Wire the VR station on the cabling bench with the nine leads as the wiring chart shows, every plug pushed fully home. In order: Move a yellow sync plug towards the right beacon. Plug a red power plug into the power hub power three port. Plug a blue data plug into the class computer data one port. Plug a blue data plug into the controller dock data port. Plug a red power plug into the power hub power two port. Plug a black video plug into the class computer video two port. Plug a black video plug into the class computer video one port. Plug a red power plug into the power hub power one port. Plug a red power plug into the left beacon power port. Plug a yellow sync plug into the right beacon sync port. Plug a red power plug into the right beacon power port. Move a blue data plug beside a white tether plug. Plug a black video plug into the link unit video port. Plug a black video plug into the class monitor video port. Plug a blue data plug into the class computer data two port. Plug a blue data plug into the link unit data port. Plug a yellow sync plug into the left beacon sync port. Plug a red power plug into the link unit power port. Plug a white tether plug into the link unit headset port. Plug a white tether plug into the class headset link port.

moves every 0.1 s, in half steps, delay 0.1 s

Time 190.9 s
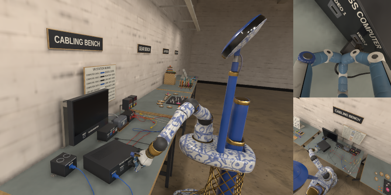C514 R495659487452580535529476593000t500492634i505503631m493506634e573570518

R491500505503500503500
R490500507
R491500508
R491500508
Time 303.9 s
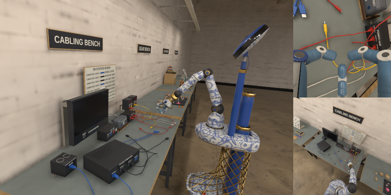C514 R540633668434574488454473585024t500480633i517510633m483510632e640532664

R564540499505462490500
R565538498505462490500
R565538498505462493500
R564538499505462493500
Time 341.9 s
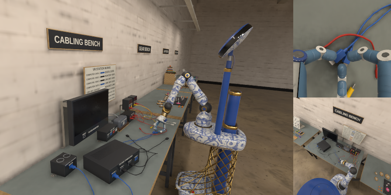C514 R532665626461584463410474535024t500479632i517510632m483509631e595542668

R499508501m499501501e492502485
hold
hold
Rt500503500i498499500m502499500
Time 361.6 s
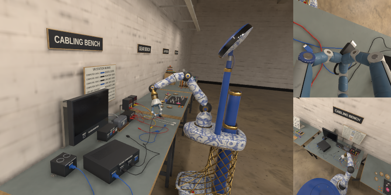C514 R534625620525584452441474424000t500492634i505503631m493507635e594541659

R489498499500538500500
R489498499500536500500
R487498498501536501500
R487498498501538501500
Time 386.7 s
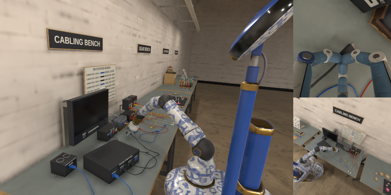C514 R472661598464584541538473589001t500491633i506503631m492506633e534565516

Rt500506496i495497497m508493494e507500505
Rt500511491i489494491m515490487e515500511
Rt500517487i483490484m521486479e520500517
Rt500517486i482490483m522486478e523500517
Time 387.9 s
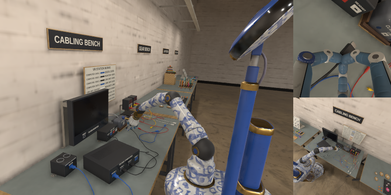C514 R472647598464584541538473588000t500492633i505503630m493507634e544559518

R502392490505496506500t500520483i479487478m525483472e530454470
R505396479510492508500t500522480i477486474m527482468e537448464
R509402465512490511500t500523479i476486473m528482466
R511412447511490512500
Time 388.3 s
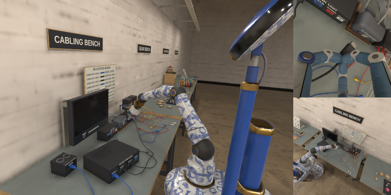C514 R472623596459580544536470588000t500492633i505503631m493507634e551549512

R514424429511490512500
R519438416511490512500
R520444409511490512500
R518446409511490512500
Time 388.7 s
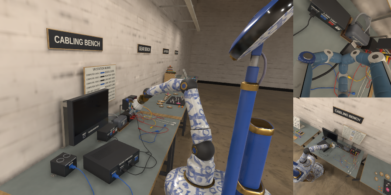C514 R476606581449572547533465588000t500492633i505504631m493507634e563535497

R517448415509490513500
R517454420508490512500
R517458429507492510500
R513466437505492509500i476485472m528481465
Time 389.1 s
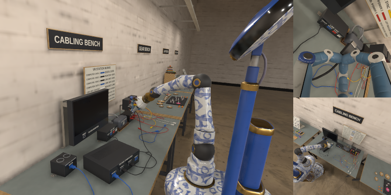C514 R480593560438561549530461587000t500492633i505504631m493507634e574526473

R511474447505494506500
R508474452505494506500
R510468448505494509500
R515458433505492512500
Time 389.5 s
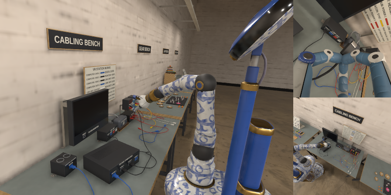C514 R482587550433556549528458586000t500492633i505504631m493507634e569526457

R517448417508490515500e488524376
R519444410511490515500
R519444410511490515500i475485472
R519444410508490515500
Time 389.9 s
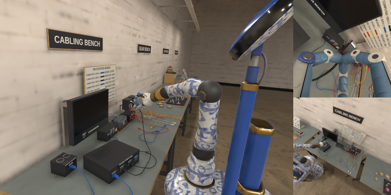C514 R486576533425546548527455585000t500492633i505504631m493507634e567531431

R519446410508490515500e523550406
R519446410506490516500e516558410
R519446410506488516500t500523478e517560417
R518446412508488515500e508568423
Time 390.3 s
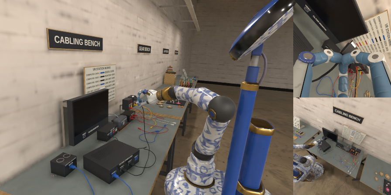C514 R491562510416532544526453584000t500492633i505504631m493507634e573546404

R519446413506490516500e500576428
R519446410506490516500e498578435
R519446410506490516500e496576445
R518446412505490514500e494572454
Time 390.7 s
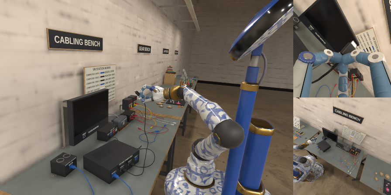C514 R495551492411521540526451583000t500492633i505504631m493507634e573559392

R517446415505488514500e492566461
R517452423505490514500e496556471
R513460434504492513500e503546479
R508468449502494509500e495534486
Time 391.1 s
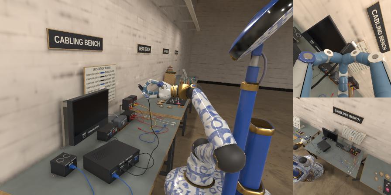C514 R499540474406509534526450583000t500492633i505504631m493507634e572575383

R507478466503494506500e496520493
R504490486
R502496496
R500498500
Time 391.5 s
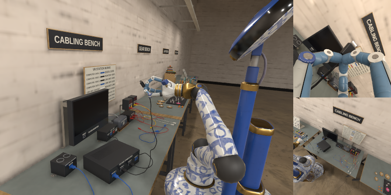C514 R500535465405504531525450583000t500492633i505504631m493507634e571580381

hold
hold
hold
R500500503
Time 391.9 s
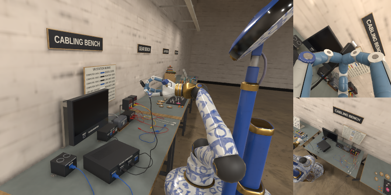C514 R500535465405504531525450583000t500492633i505504631m493507634e571580381

hold
hold
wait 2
Re476506500
Re465510500
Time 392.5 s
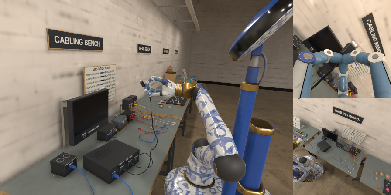C514 R500535466405504531525450583000t500492633i505504631m493507634e571579381

hold
hold
hold
hold
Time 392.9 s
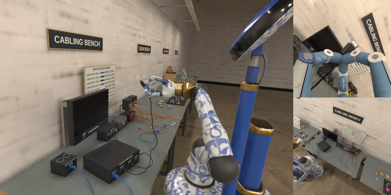C514 R500535466405504531525450583000t500492633i505504631m493507634e567581381

hold
B494497500
B483490500
B472484500
B465479501
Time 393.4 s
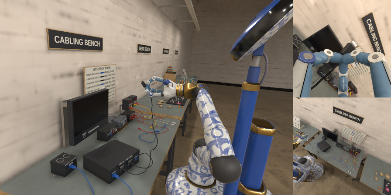C514 R503535466405504531525450583000t500492633i505504631m493507634e571581382

B460476501
B458475501
B461477500
B467481500
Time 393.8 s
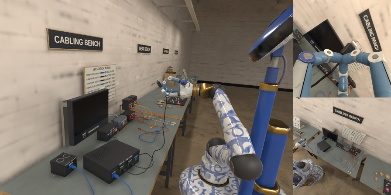C514 R524535470405503531525450583000t500492633i505504631m493507634e590581386

B476486500
B487492500
hold
hold
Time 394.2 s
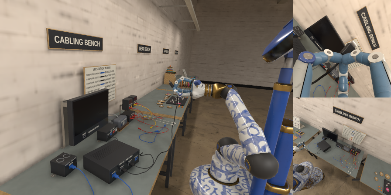C514 R536535473405503530525450583000t500492633i505504631m493507634e603581388

hold
hold
hold
hold
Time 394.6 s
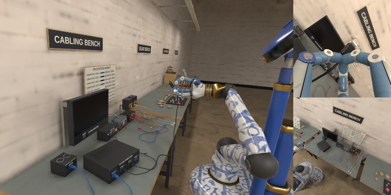C514 R536535473405504531525450583000t500492633i505504631m493507634e603581388

hold
hold
B501503500
B502508500
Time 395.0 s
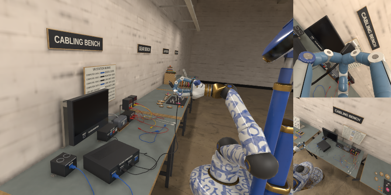C514 R536535473405504531525450583000t500492633i505504631m493507634e603581388

B504515500
B507522500
B509528500
B510533500
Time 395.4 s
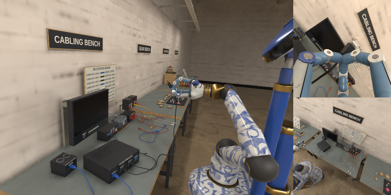C514 R532535467405503530525450583000t500492633i505504631m493507634e599581383

B512538500
B513543500
B514547500
B515551499
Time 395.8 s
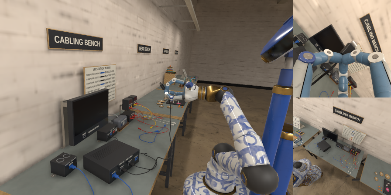C514 R522535453405504530525450583000t500492633i505504631m493507634e589581369

B516553499
B517554500
B518556500
B517556500
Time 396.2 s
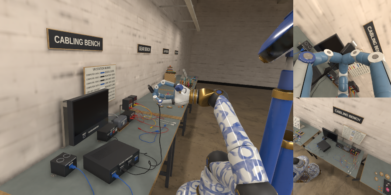C514 R506535431405504531525450583000t500492633i505504631m493507634e571581344

B517556500
B516553500
B516551500
B515549500
